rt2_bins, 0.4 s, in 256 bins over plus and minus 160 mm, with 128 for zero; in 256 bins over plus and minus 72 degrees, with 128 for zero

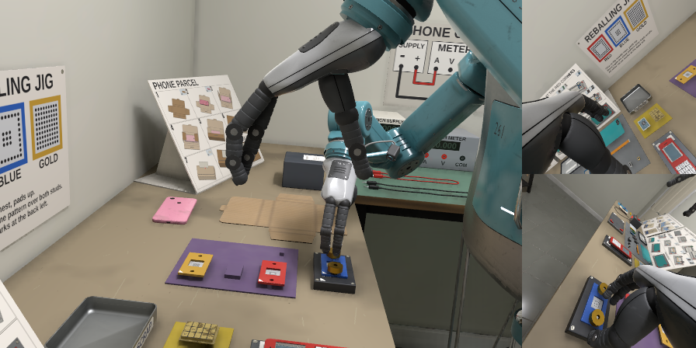R 381 -42 55, 0 0 -100, 31 95 0, 52, tips 15 13 124, 24 80 125, 6 80 126. L 476 282 260, -8 0 -100, -100 0 8, 96, tips 15 12 123, 21 -106 124, 4 -106 125. Base. Camera 511 730 374, 1 -96 -26, -100 -3 7

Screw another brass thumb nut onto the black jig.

0 128 128 120 128 129 128 151 128 134 127 128 122 128 128 122 128 128 128 128 128 128 128 0 128 128 128 128 128 128 128 128 128 128 128 128
